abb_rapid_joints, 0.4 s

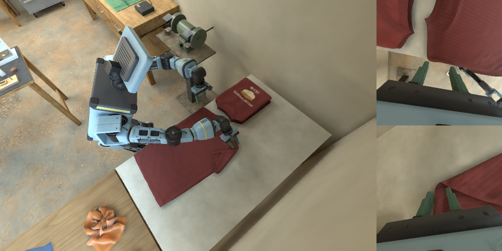R joints 113 16 -86 33 -128 71 -92, 782 -336 47, 40 -41 -82, -86 -49 -17, 34. L joints 118 7 -72 65 85 -94 -2, 603 -5 150, 2 -20 -98, -85 -51 9, 50. Torso joints 356. Base. Camera 499 -787 1215, -1 48 -88, 99 -12 -7
T_ROB_R: MoveAbsJ [113.2,15.8,-86.1,33.3,-128.3,71.0,-92.0], vmax, fine, tool0;
T_ROB_R: g_MoveTo 33.6;
T_ROB_L: MoveAbsJ [118.0,7.4,-72.2,64.9,85.5,-94.5,-1.9], vmax, fine, tool0;
T_ROB_L: g_MoveTo 50.3;
Set_torso [356.4];
Set_base [0.0,0.0,0.0];

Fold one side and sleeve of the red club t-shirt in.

T_ROB_R: MoveAbsJ [119.4,21.0,-82.6,43.1,-120.9,83.3,-96.3], vmax, fine, tool0;
T_ROB_R: g_MoveTo 57.6;
